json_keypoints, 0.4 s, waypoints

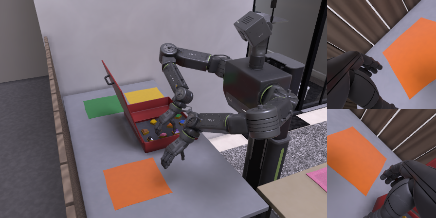R 455 -92 162, 0 0 -100, 100 0 0, 70, tips 13 -2 105, 18 81 105, 3 81 105, -10 81 102, -24 81 89. L 510 117 166, -1 0 -100, -100 0 1, 76, tips 12 3 104, 18 -85 105, 3 -86 105, -11 -86 102, -24 -86 87. Base. Camera 876 946 951, -31 -80 -51, -93 37 -2
{"right": {"points": [455.6, -91.8, 281.6, 409.8, -91.7, 161.8, 500.3, -91.6, 161.4], "thumb": [12.7, -2.1, 104.5], "index": [17.6, 81.0, 104.9], "middle": [3.4, 81.1, 105.2], "ring": [-10.5, 81.2, 102.2], "little": [-23.8, 81.4, 89.2]}, "left": {"points": [510.7, 117.5, 286.1, 462.1, 117.5, 166.4, 558.0, 117.4, 165.9], "thumb": [12.3, 3.4, 104.3], "index": [17.7, -84.6, 105.4], "middle": [3.3, -85.6, 105.1], "ring": [-10.8, -86.0, 102.1], "little": [-23.7, -85.7, 87.0]}, "base": [0.0, 0.0, 0.000]}

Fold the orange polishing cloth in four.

{"right": {"points": [534.1, -91.6, 242.0, 488.7, -91.7, 122.1, 579.3, -91.5, 121.9], "thumb": [12.7, -2.2, 104.5], "middle": [3.4, 80.6, 105.2], "ring": [-10.5, 81.5, 102.2], "little": [-23.7, 81.3, 89.2]}, "left": {"points": [569.5, 109.1, 243.2, 526.9, 109.1, 123.4, 611.0, 108.9, 123.0], "thumb": [12.4, -2.1, 104.8], "index": [17.7, -80.4, 105.9], "middle": [3.3, -81.2, 105.0], "ring": [-10.8, -81.7, 102.1], "little": [-23.7, -81.3, 89.2]}, "base": [0.1, 0.2, 0.000]}
